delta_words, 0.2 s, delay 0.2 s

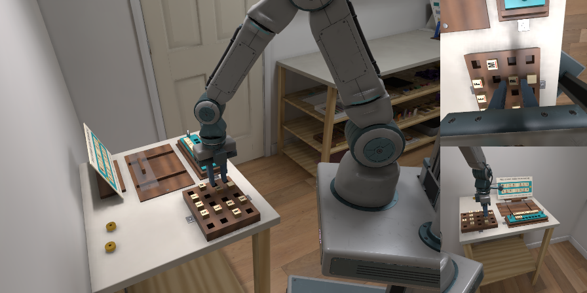R -52 540 729, 0 100 0, 91 0 41, 26. Base. Camera 615, -4 51 86, 100 8 0

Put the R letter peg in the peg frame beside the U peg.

R down 7 near 2 tipaway 0 B500500500
